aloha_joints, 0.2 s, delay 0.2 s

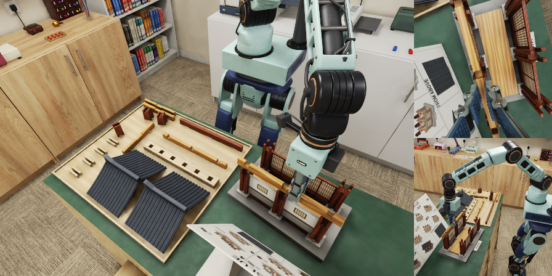R joints -47 48 -16 71 13 63 126, 515 373 167, 1 0 -100, -99 11 0, 11. Torso joints 433. Base. Camera 880 407 691, -54 -43 -72, -57 82 -6
[-0.813, 0.829, -0.272, 1.243, 0.224, 1.093, 2.208, 0.08, 0.433, 0.000, 0.000, 0.000]

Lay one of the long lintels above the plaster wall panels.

[-0.812, 0.841, -0.270, 1.250, 0.226, 1.074, 2.206, 0.00, 0.433, 0.000, 0.000, 0.000]
